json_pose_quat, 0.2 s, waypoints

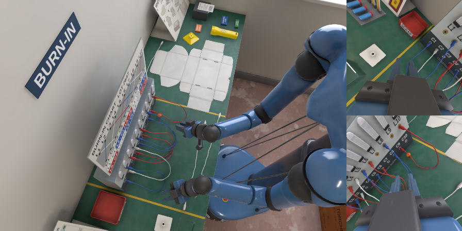R 507 -32 949, 67 -27 -69, -57 -78 -25, 22. L 486 316 912, 64 31 -70, 57 -80 17, 22. Base. Camera 437 434 2066, 10 -42 -90, -96 -27 2
{"right": {"position": [0.507, -0.032, 0.949], "rotation": [0.007, 0.857, -0.329, 0.396], "gripper": 0.022}, "left": {"position": [0.486, 0.316, 0.912], "rotation": [0.043, -0.867, -0.311, -0.386], "gripper": 0.022}, "base": [0.000, 0.000, 0.000]}

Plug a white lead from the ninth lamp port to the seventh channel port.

{"right": {"position": [0.475, -0.063, 0.922], "rotation": [0.064, 0.835, -0.390, 0.383]}, "left": {"position": [0.460, 0.323, 0.895], "rotation": [0.091, -0.842, -0.375, -0.378]}}
